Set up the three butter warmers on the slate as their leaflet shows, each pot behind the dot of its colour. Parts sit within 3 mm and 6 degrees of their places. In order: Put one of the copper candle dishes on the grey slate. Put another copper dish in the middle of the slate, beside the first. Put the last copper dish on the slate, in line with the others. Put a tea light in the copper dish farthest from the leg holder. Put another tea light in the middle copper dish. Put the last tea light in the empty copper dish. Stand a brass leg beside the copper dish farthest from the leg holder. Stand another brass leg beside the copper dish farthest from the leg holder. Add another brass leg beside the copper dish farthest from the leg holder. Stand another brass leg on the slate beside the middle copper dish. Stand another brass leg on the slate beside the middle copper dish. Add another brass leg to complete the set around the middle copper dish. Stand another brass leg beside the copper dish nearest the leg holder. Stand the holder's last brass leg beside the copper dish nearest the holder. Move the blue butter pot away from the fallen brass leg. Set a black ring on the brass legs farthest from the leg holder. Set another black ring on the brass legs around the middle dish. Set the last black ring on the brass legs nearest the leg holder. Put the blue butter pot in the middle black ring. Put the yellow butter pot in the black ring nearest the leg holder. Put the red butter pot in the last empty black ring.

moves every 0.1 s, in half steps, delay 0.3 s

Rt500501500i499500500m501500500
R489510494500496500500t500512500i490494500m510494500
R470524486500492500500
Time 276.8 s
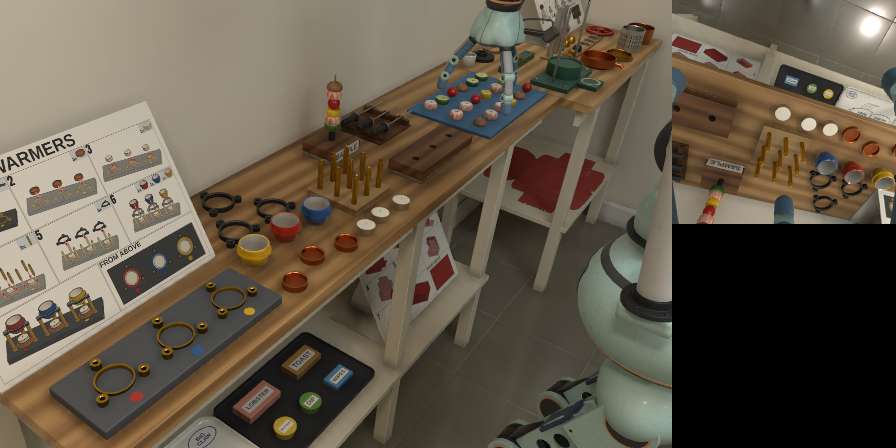C534 R575613535500600501427501432142t500418647i571541647m429541647e638514487

R449540477500486500500t500510499i491495499m509495499
R434552470500480500500t500507499i491495499m509495499
R427560466500476500500t500506500i490495500m510495500
R424562464499474502500t500505500i490494500m510494500
R424562464499476502500t500506500i489494500m511494500
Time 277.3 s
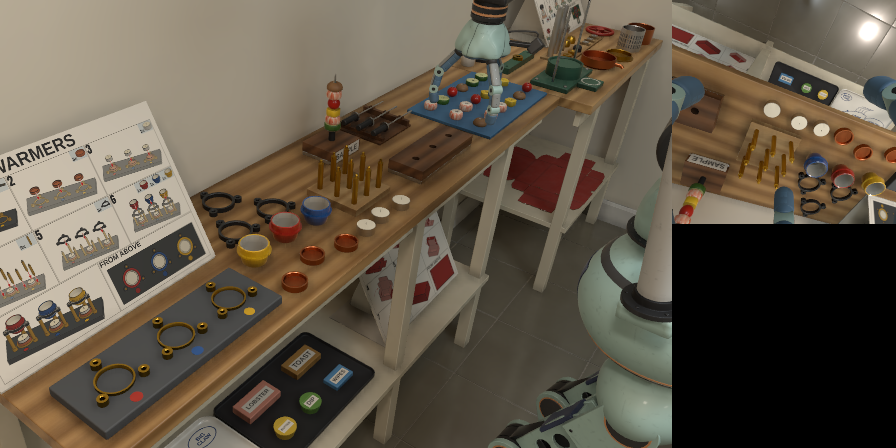C534 R568619531500600501432501426121t500431647i559534647m441534647e633515490

R425560465499476502500t500507500i490494500m510494500
R424562464499474502500t500508500i490494500m510494500
R424562464500474503500t500509500i490494500m510494500
R424562464500476503500t500509500i496497500m504497500
R424562464499476502500t500509500i496497500m504497500
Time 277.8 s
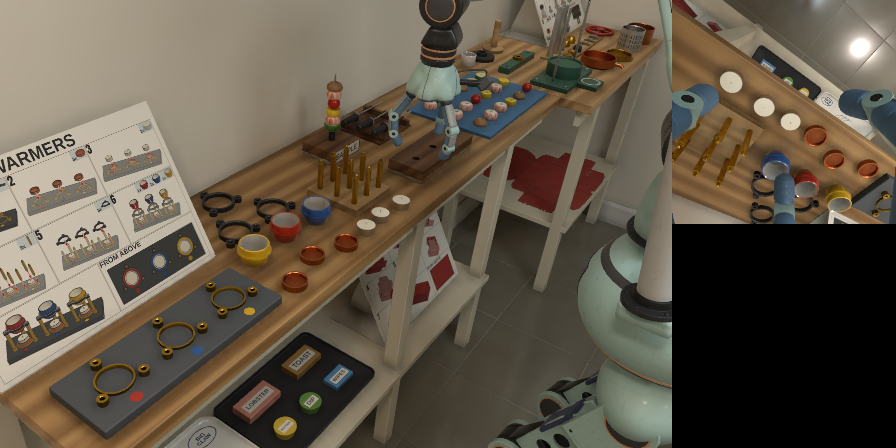C534 R547636522501600500451501413090t500442646i543525647m457525647e614521497

R425562465499474502500t500511500i497498500m503498500
R425562465500476503500t500503500i494497499m506497499
R431564467500476503500t500511498i483490495m517490495
R440568472499476502500t500504499i495498499m505498499
R458566482499482502500t500514498i489494497m511494497
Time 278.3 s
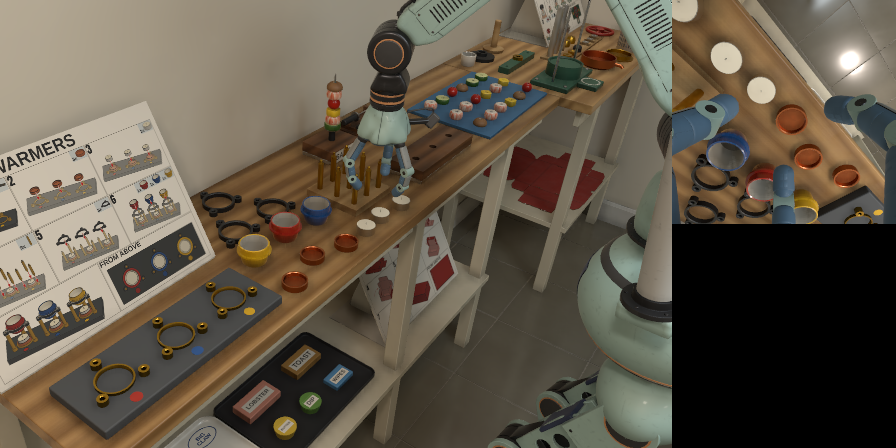C534 R526652513501600500473501404067t500457647i535520647m465520647e593533498

R479558491500486503500t500499501i509505502m491505502
R493540497500492503500i509505502m491505502
R499516502
hold
R500500500
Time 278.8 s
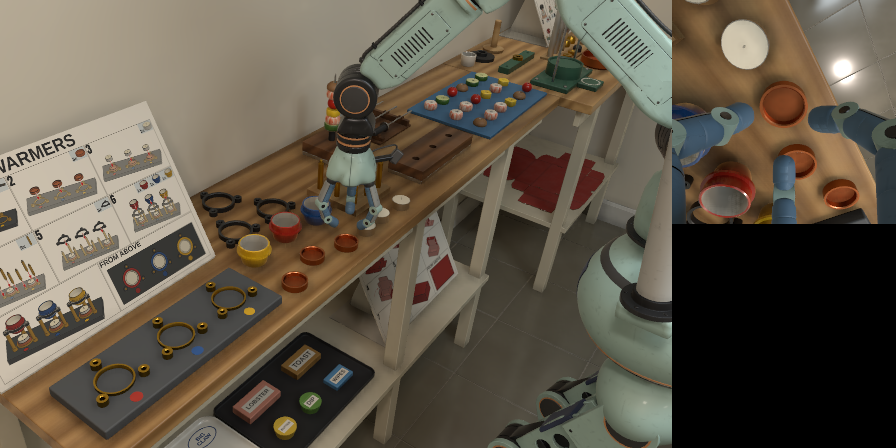C534 R514669507500600500490500400049t500465646i527516645m473516645e577547497

hold
R500514500
R498534499
R498548499
R498550499
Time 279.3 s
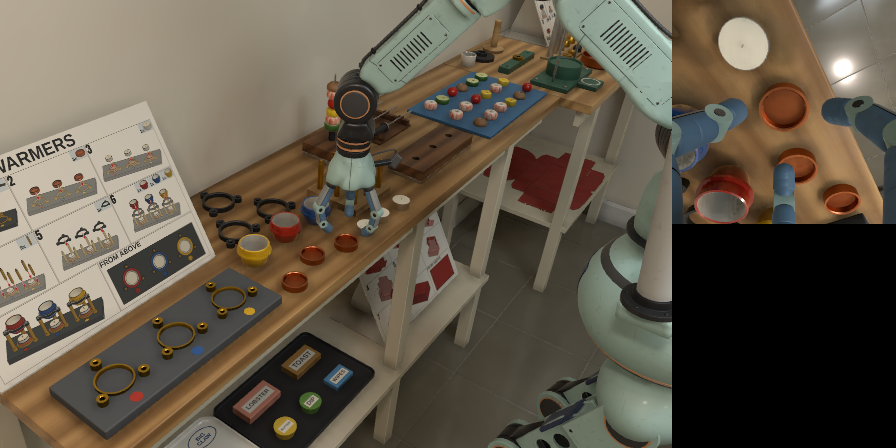C534 R514670507500600500490500400062t500462646i534519646m466520646e577548497

R500536500
hold
hold
Rm500500501
Ri500500501
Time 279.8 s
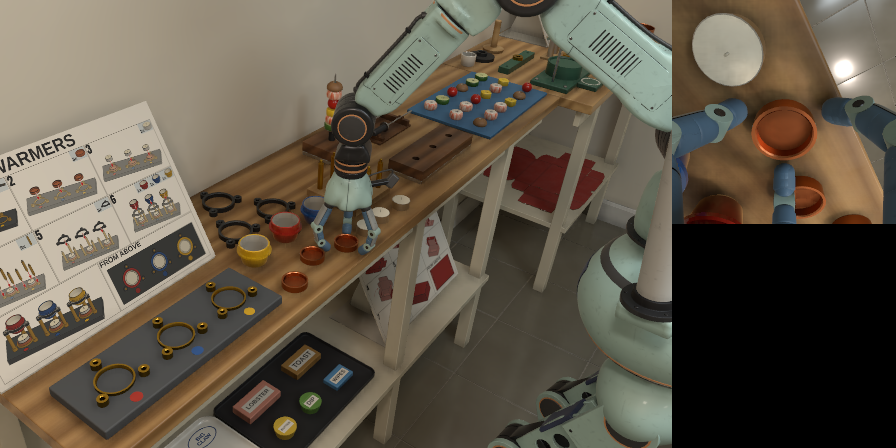C534 R514681507500600500490500400062t500462646i534520646m466520646e572554498

Rt500504500i496498500m503498500
Ri496498500m504498500
Rt500504500
R500504500t500504500i496498500m504498500
Rt500504500i496498500m504498500
Rt500504500i496498500m499500500
Rt500504500i496498500
Rt500504500i496498500m498501500
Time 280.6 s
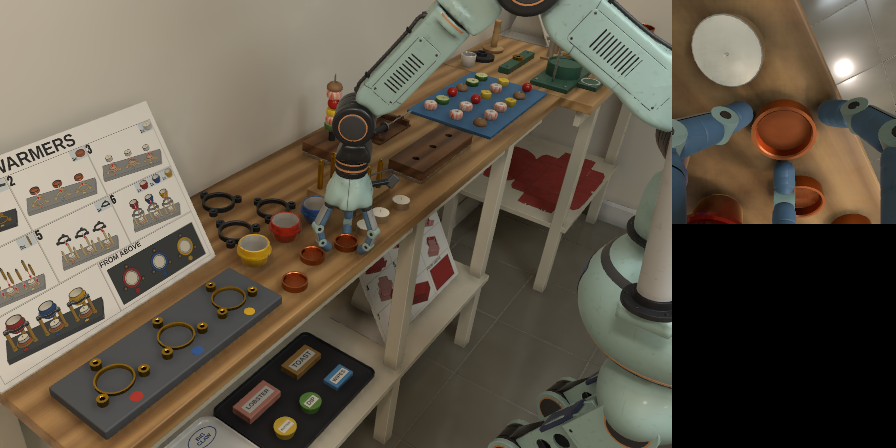C534 R514681507499600500490500400054t500467646i531518646m469518646e572554498

Rt500504500i496497500
Rt500504500
Rt500504500i496497500
Rt500505500
Rt500505500i496498500
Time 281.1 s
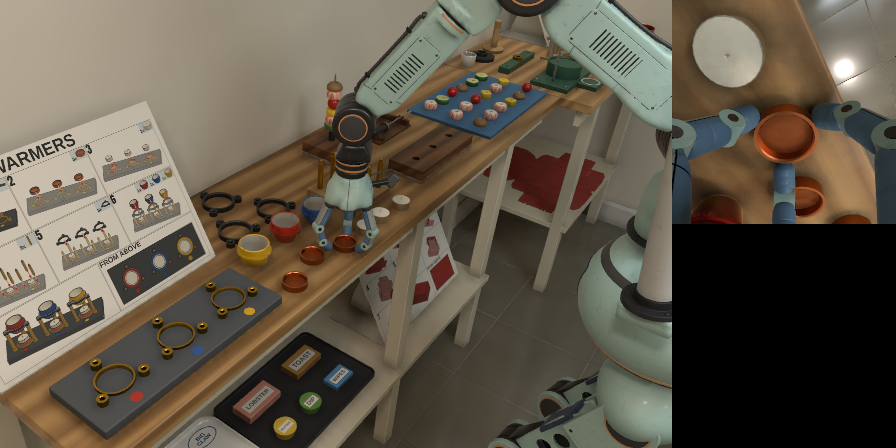C534 R514681507500600500490500400047t500472646i526516646m469518646e572554498

Rt500502499i497498499m503498500
Rt500505498i492495497m508495498
Rt500509496i487492494m514492496
R498488496t500510496i487492494m514492496
R498462490500504500500m513493496
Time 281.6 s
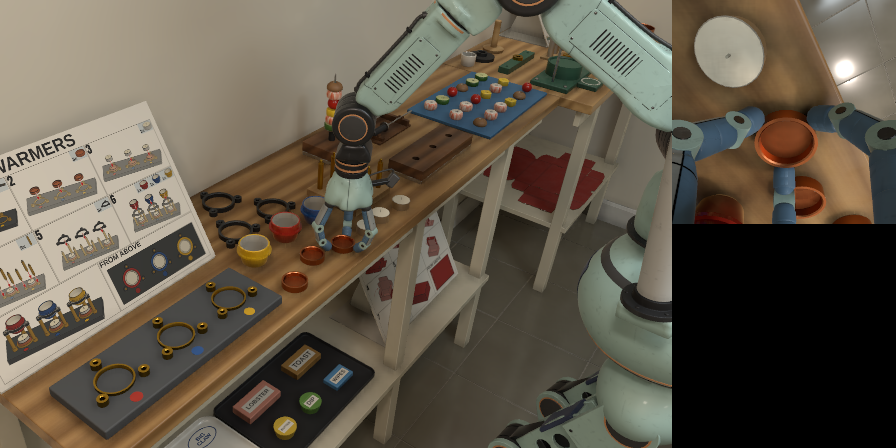C534 R514681507500600500490500400043t500475647i523514646m468518646e572554498

R488440470500508500500
R475432441498510499500
R465436423498512499500
R461444412500512500500
R460448410500512500500
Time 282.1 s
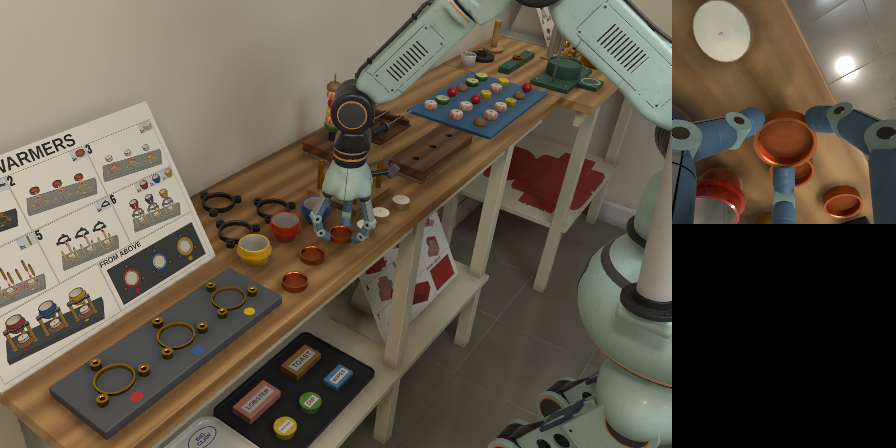C534 R512672503500600500486500401041t500476646i523513646m470517646e574550496

R460448410500514500500
R466456421500512500500
R474466437498508499500
R483478461497504500500
hold
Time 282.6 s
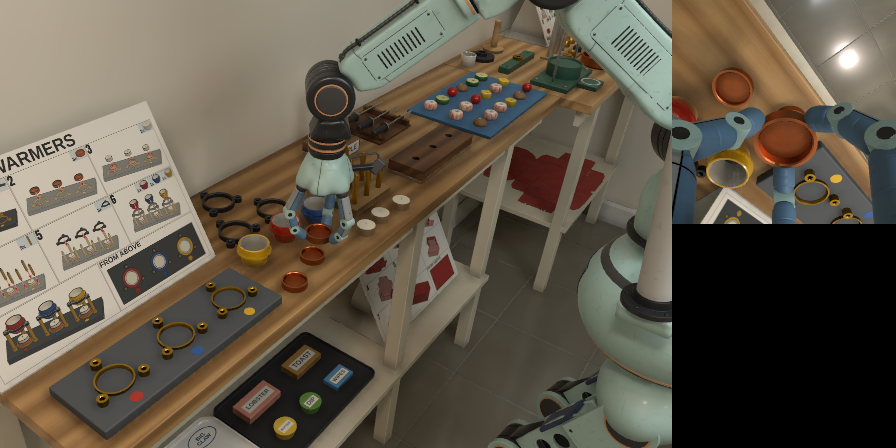C534 R501656479500600501475501403041t500476646i523513646m470517646e575548484

hold
hold
hold
B501501501
B503505502
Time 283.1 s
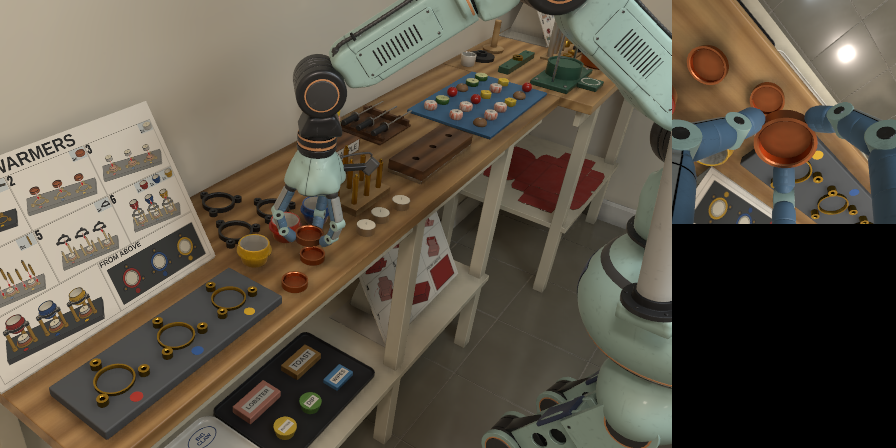C534 R498652472500600500472500404041t500476646i523513646m470517646e574548480

B506510505
B508515507
B511520509
B513524511
B515527513
B517530515
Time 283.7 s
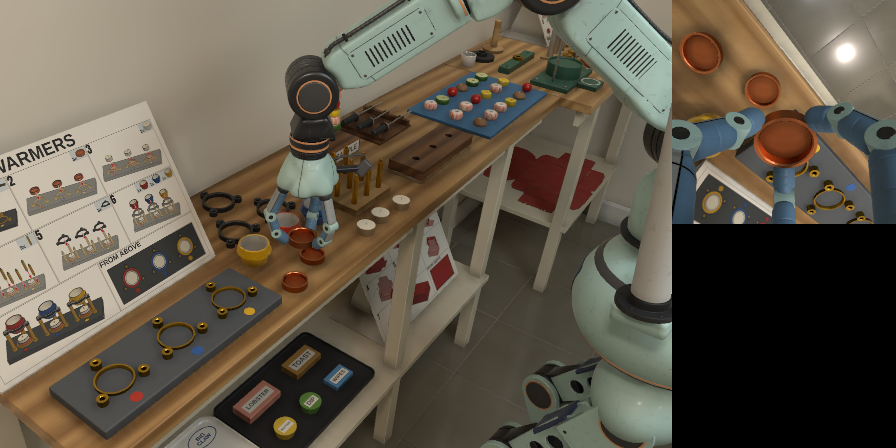C534 R494652470500600500473500404041t500476646i523513646m470517646e570548478

B519534516
B520536517
B521537518
B521537518
B520537517
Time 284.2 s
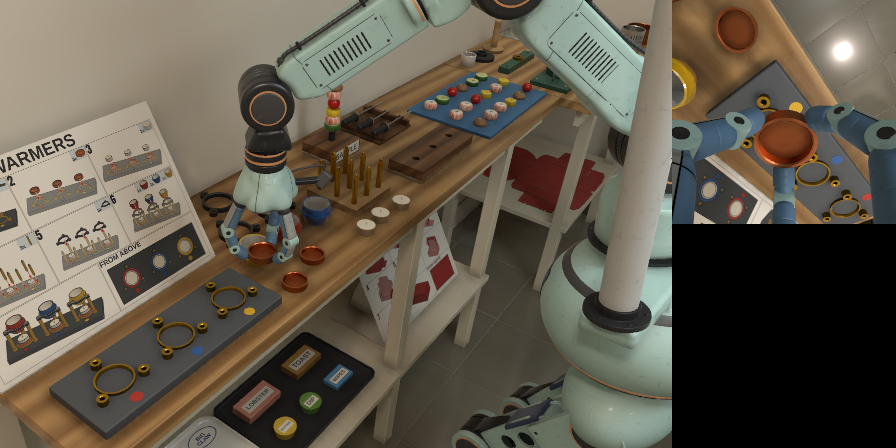C534 R478652458500600500478500402041t500476646i523513646m470517646e553548470

B520536517
B519535517
B518533516
B517531515
B516527513
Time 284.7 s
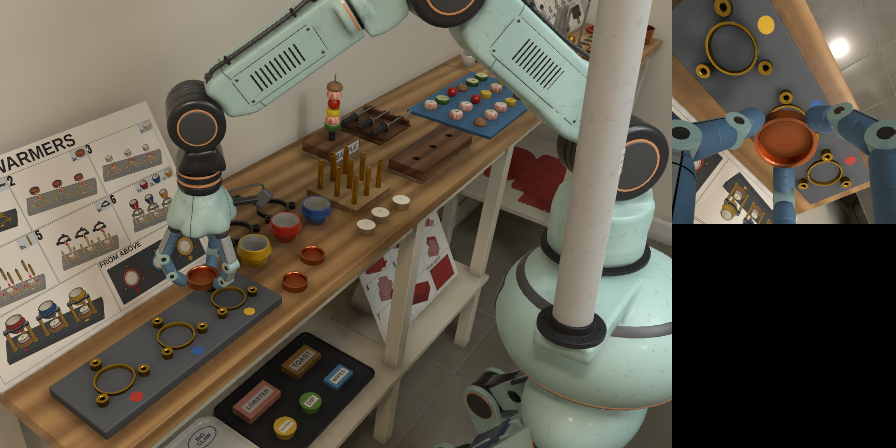C534 R457653440500600500485500401041t500476646i523513646m470517646e531548458

B513523511
B511519509
B508515507
B506510505
B503505503
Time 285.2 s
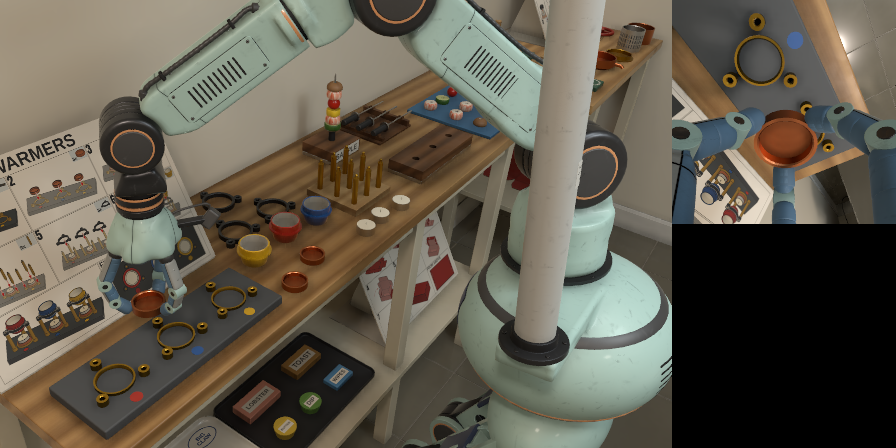C534 R442653426500600500490500400041t500476646i523513646m470517646e515548447

R502498501
hold
hold
hold
R497504497
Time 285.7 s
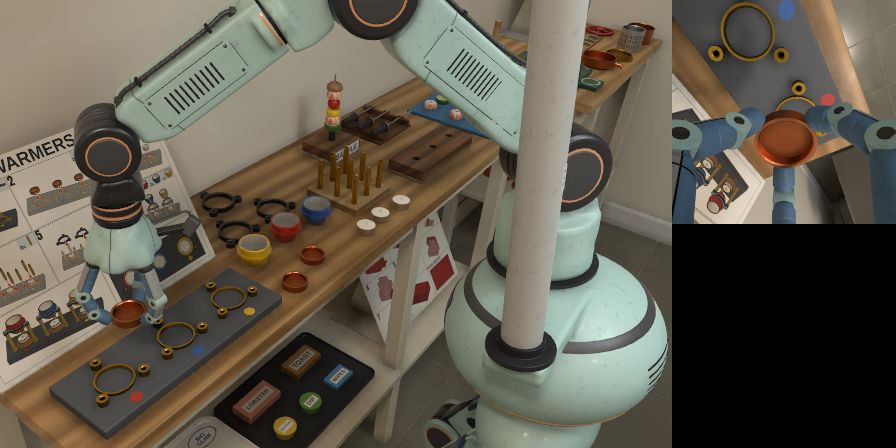C534 R437653421500600500492500400041t500476646i523513646m470517646e510548444

R487518484
R476536470500502500500
R471558466500504500500
R474572471
R485570483500502500500
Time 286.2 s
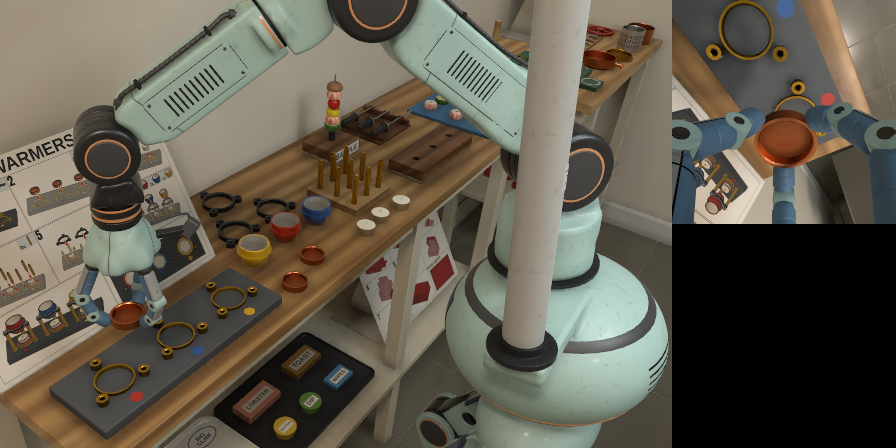C534 R437654420500600500492500400041t500476646i523513646m470517646e509550443

R495558493
R498534499
hold
hold
Ri487494495
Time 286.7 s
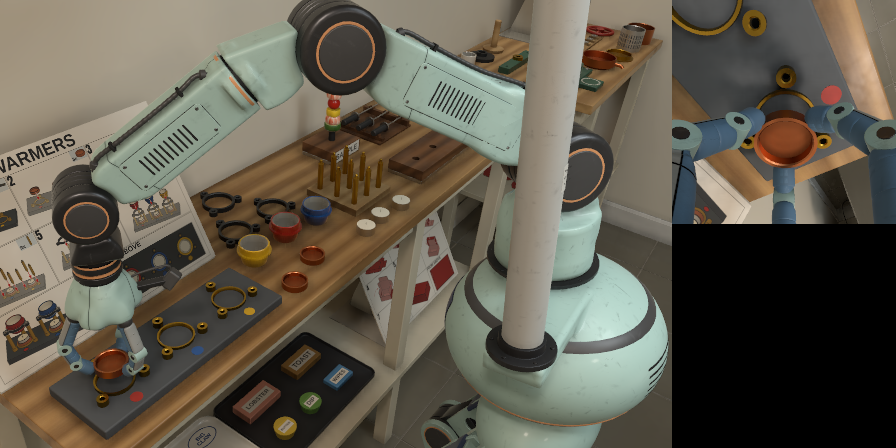C534 R431671414501600500489500401041t500476646i523513646m470517646e501564438

hold
R501504498
R503510500
R502514501
R500514500
R500508500
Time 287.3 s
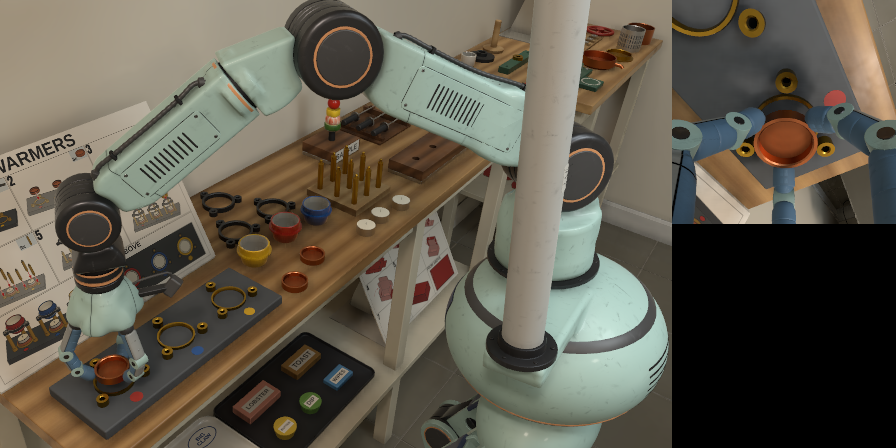C534 R431673414500600500489500401041t500476646i523513646m470517646e501565438

hold
hold
Rt500507497i491495496m510495497
Rt500502499i497498499m503498499
Rt500499500i501501500m499500500
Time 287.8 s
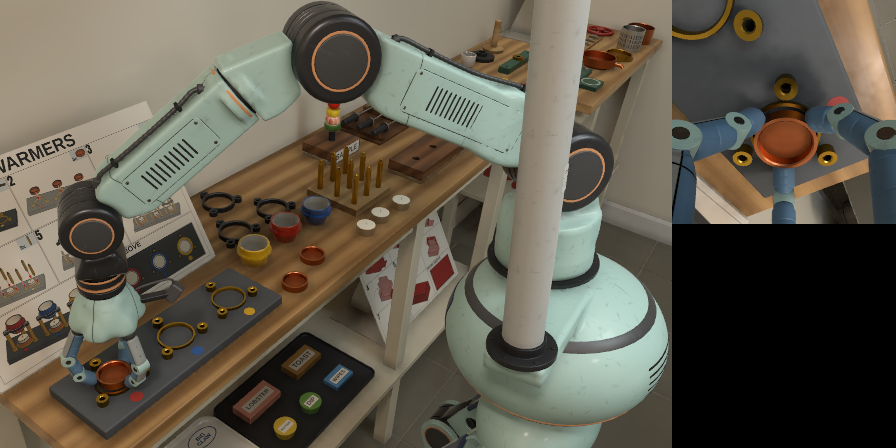C534 R431675414500600500489500401041t500476646i523513646m470517646e501566438

Rt500497500i503502500m497502500
Rt500495500i504503500m496503500
Rt500486500i510506500m490506501
Rt500489500i508505500m493504501
R500500500t500493500m498501500
R500496500i502501500m504498500
R503478503m505497500
